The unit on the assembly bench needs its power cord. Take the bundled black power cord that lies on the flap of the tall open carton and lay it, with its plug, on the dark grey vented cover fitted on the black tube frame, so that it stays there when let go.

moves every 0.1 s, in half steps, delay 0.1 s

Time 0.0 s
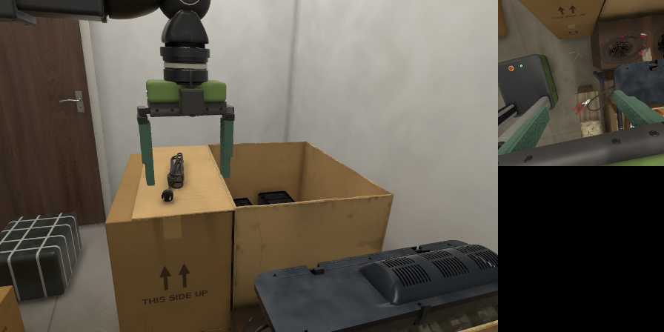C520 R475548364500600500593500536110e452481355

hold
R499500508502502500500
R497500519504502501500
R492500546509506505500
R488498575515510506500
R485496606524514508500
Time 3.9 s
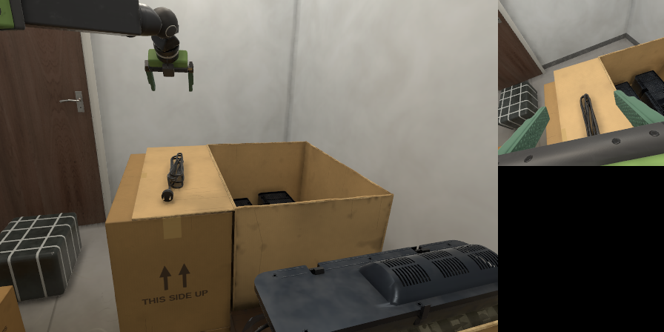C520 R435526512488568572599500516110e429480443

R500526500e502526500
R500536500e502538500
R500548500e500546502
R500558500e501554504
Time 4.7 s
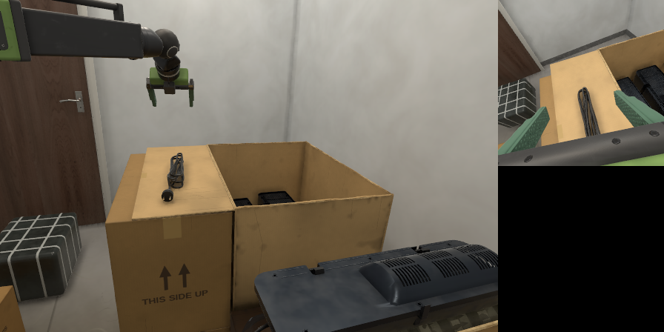C520 R435540512488569571599500516110e429493443

R500568500e500560502
R500568500e500560500
R500566500e500560500
R500566500e500560500
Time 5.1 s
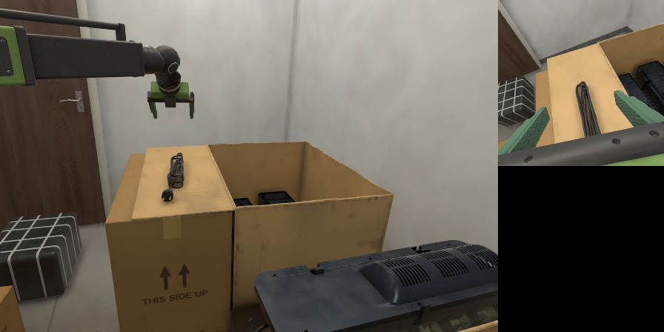C520 R435552512488569571599500516110e429505444

R500566500e500560500
R500566500e500560500
R500566500e500560500
R500566500e500560500
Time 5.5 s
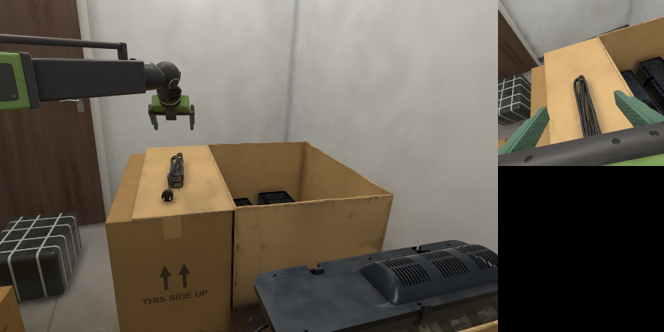C520 R435562512488569571599500516110e429515443

R500566500e500560500
R500568500e500560502
R500566500e500560500
R500566500e500560500
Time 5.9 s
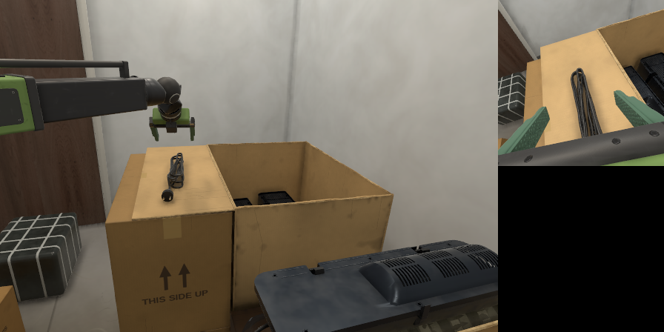C520 R435572512488569571599500516110e429525443

R500566500e500560500
R500566500e500560500
R500566500e500560500
R500566500e500560500
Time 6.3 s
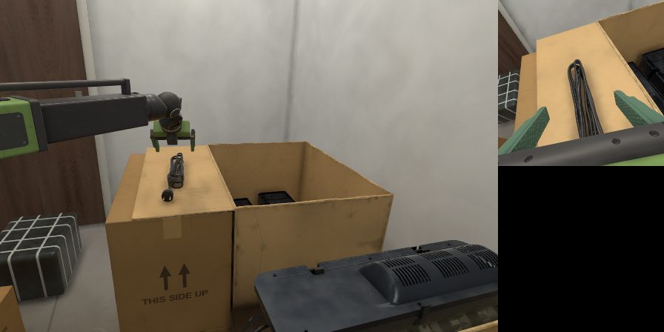C520 R435580512488569571599500516110e429533443

R500564500e500560500
R500556500e501560496
R500546500e501554494
R500534500e501538496
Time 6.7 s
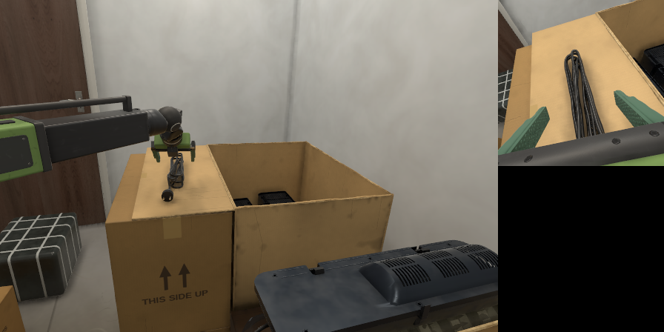C520 R435591512488568572599500516110e429545443

Re500522498
hold
hold
hold
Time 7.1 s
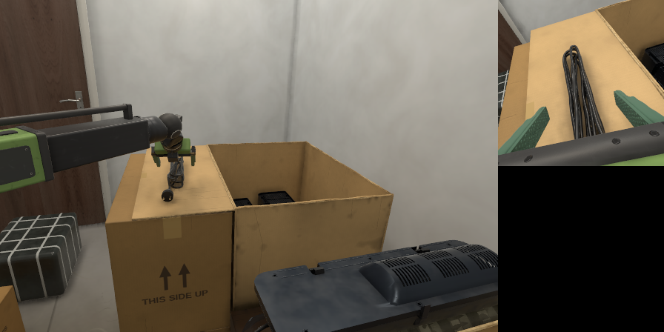C520 R435593512488568572599500516110e429548443

R500502500
R500514500e500514500
R500532500e500532500
R500550500e500548500
R500558500e500558500
R500554500e500556500
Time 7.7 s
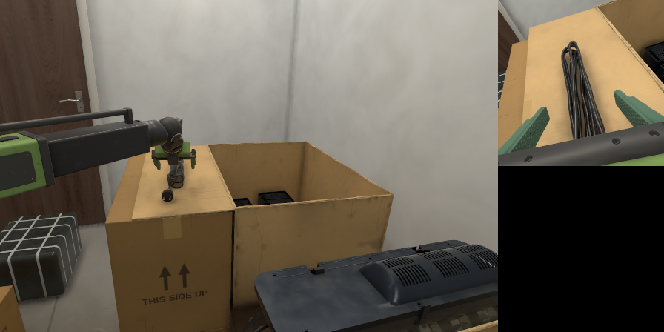C520 R435597512488568572599500516110e429551443

R500540500e500542500
hold
hold
hold
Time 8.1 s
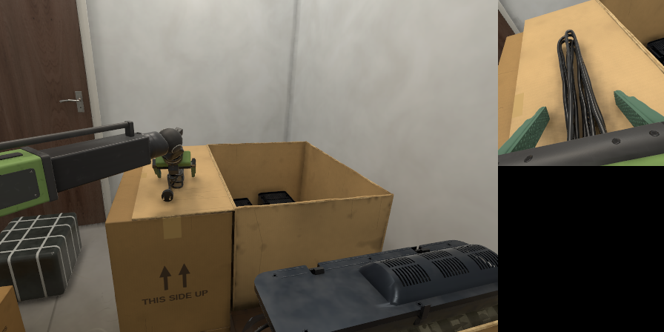C520 R435604512488568572599500516110e429559443

hold
R500500500500500500460
R500500500500500500460
R500500500500500500460
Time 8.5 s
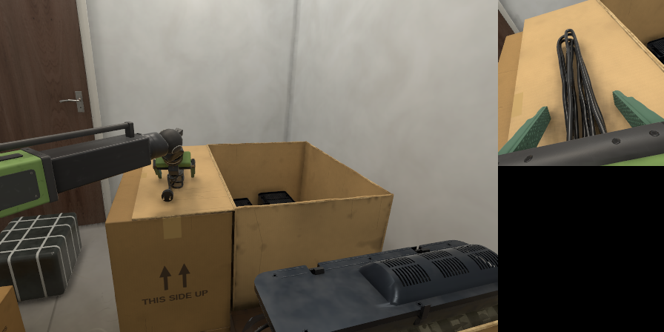C520 R435604512488568572599500516092e429559443

R500500500500500500460
R500500500500500500460
R500500502500500500460
R498500502500500500460
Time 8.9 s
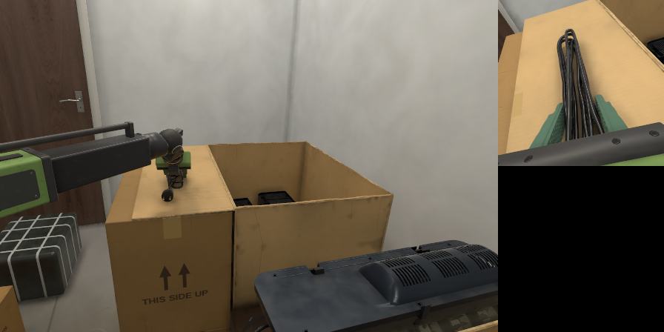C520 R435604512488568572599500516035e429559443

R500500500500500500490
R500500500500500500490
R500500500500500500490
R500500500500500500490
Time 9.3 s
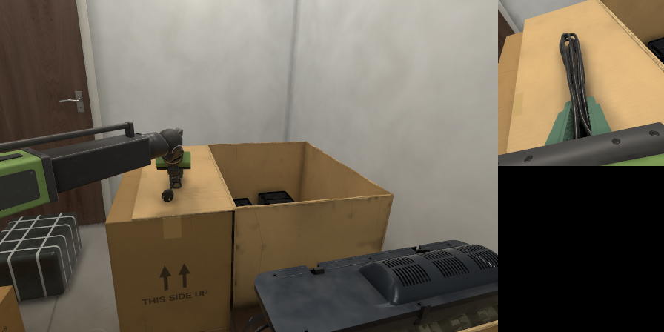C520 R435604512488568572599500516023e429559443

R500500500500500500490
R500500500500500500490
R500500500500500500490
R500500500500500500490
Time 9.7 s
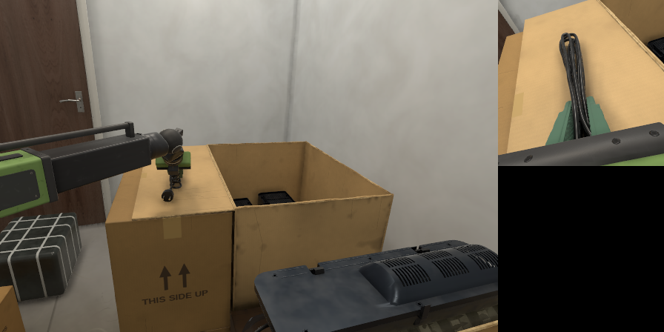C520 R435604512488568572599500516021e429559443

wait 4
R500496500
R500484500e498486498
R500468500e498468498
R500448500e497454496
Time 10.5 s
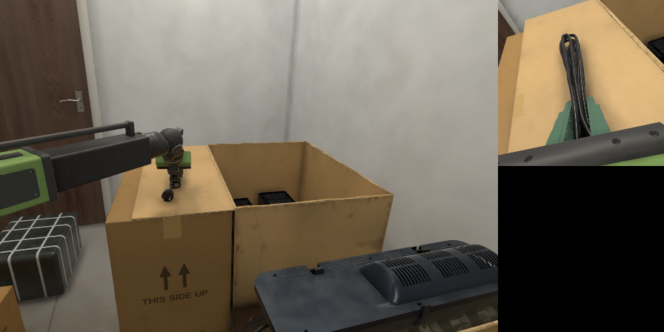C520 R435603512488568572599501516021e429557443

R500432500e499444494
R500426500e499440492
R500424500e499440492
R500428500500500498500e499440494
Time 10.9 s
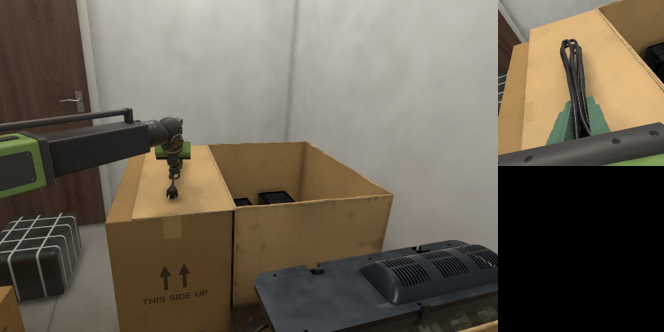C520 R435594512488567573599501516021e429550442

R500428500e499440496
R500432500e500440498
R500440500e498440502
R500454500e499450504
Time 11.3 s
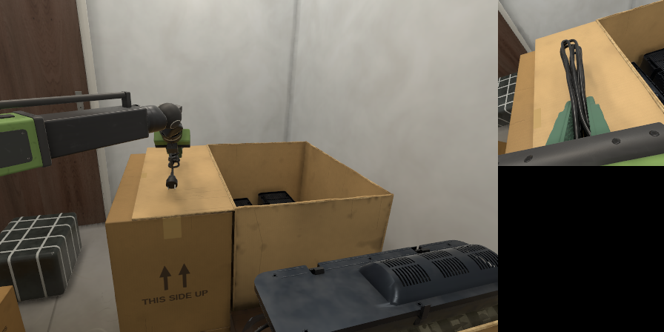C520 R435582512488567573599500516021e429538442

hold
hold
hold
hold
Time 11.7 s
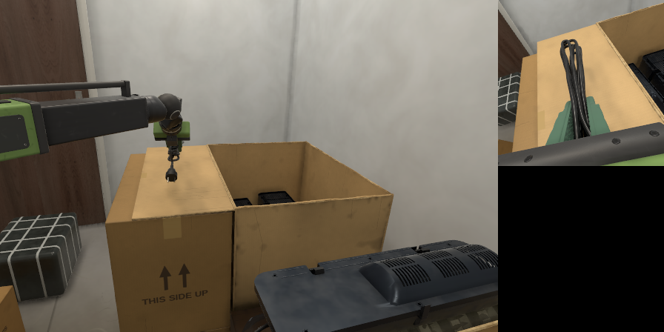C520 R435579512488568573599500516021e429534443

hold
R512498496500502498500
R527498491500506498500
R558498482502512500500
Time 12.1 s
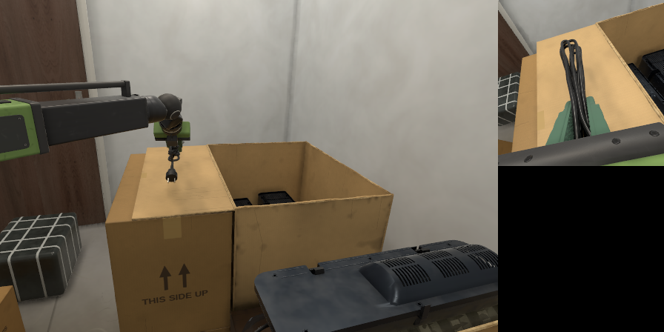C520 R436579512489568573599500516021e429534443

R587498473502520500500
R613498463502526500500
R632498455502530500500
R643498445502532498500
